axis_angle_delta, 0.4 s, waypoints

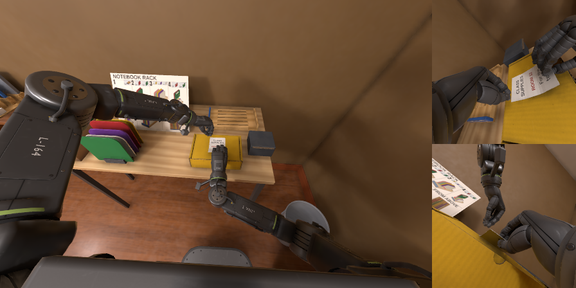R 517 24 99, 88 4 -47, 47 -1 88, 0, tips 10 33 103, 16 43 104, 4 43 103, -10 59 102, -23 60 92. L 600 61 119, 7 -16 -98, -41 90 -17, 0, tips 12 -38 104, 18 -46 106, 3 -43 105, -10 -42 102, -23 -44 92. Base. Head 3 50. Camera 131 4 607, 64 3 -77, 5 -100 0

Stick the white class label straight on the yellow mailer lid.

right position: 0.0 0.0 0.0; thumb: 0.0 0.6 -0.2; index: 0.0 -0.2 -0.1; middle: 0.0 -0.2 -0.1; little: 0.0 0.0 0.0
left position: -0.2 -2.5 -2.7; rotation: -0.52 -0.78 0.34 0.3; thumb: 0.0 -0.4 -0.1; index: 0.0 0.3 -0.1; middle: 0.0 0.2 -0.1; ring: 0.0 0.0 0.0; little: 0.0 -0.1 0.0
base: 0.0 0.0 0.0
